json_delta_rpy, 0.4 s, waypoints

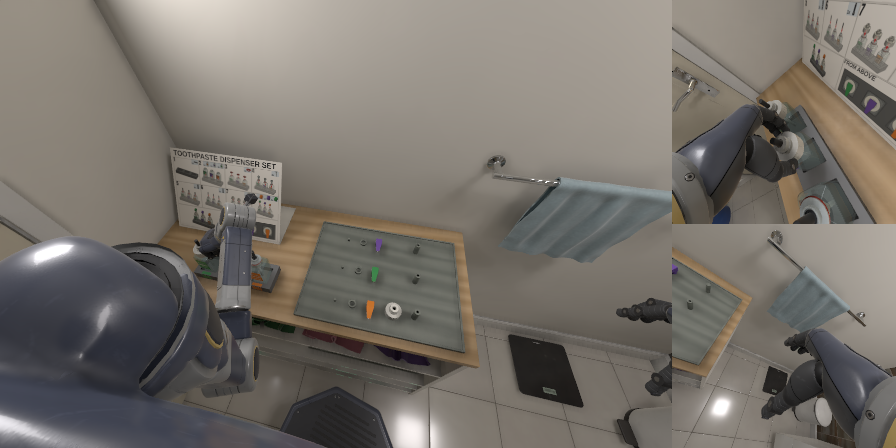R 412 -360 335, 0 0 -100, 100 9 0, 96, tips 15 -12 123, 21 106 124, 4 106 125, -13 107 122, -28 104 102. L 334 516 129, 0 0 -100, 21 -98 1, 40, tips 15 -20 124, 24 -75 125, 6 -74 125, -10 -43 56, -22 -42 51. Base. Head 26 50. Camera 102 34 770, 57 28 -77, 44 -90 0

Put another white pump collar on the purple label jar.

{"right": {"position": {"x": -0.4, "y": -0.2, "z": 0.1}}, "left": {"position": {"x": -0.3, "y": -0.5, "z": -1.3}, "rotation": {"roll": 0.1, "pitch": 0.0, "yaw": -41.6}, "grip": 0.26, "thumb": {"thumb_x": 1.2, "thumb_y": -17.7, "thumb_z": -3.9}, "index": {"index_x": -1.3, "index_y": 10.5, "index_z": -1.8}, "middle": {"middle_x": 0.2, "middle_y": 8.5, "middle_z": -2.2}, "ring": {"ring_x": -0.1, "ring_y": -0.2, "ring_z": -0.1}, "little": {"little_x": 0.3, "little_y": 0.0, "little_z": -0.1}}, "base": {"forward": 0.0, "left": 0.1, "turn_left": 0.0}}
